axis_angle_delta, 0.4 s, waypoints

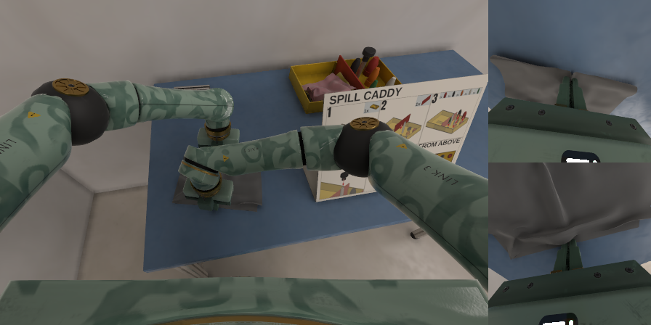R 342 84 14, -1 0 -100, -16 -99 0, 3. L 482 71 15, -16 1 -99, -5 -100 -1, 4. Base. Head 0 57. Camera 109 0 596, 54 0 -84, 0 -100 0

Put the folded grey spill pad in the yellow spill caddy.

right position: 0.7 -0.7 15.3; rotation: -0.01 -0.01 1.00 8.7; gripper: 0.5
left position: 1.0 0.3 15.0; rotation: -0.12 0.37 0.92 1.8; gripper: 0.5
